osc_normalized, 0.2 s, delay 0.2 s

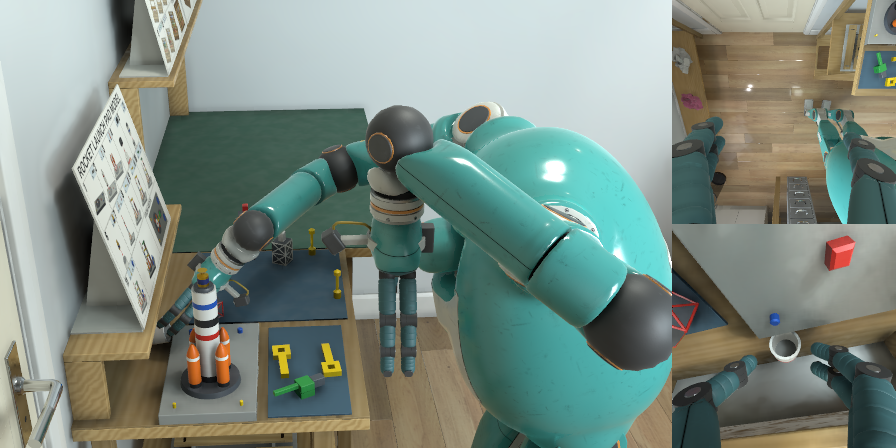R 619 -129 60, 66 -1 -75, 12 99 9, 58, tips 0 -38 145, 12 37 147, -12 37 147. L 259 391 369, 0 0 -100, 0 -100 0, 126, tips 0 75 145, 12 -74 147, -12 -74 147. Base. Camera 338 1277 941, -1 -90 -44, -100 1 0

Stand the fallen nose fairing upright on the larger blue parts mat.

[0.010, 0.000, -0.013, 0.000, 0.000, 0.000, 0.07, 0.000, 0.000, 0.000, 0.000, 0.000, 0.000, 0.000, 0.000, 0.000, 0.000, 0.000, 0.000, 0.000, 0.000, 0.000, -1.00, 0.000, 0.000, 0.000, 0.000, 0.000, 0.000, 0.000, 0.000, 0.000, 0.000, 0.000, 0.000]
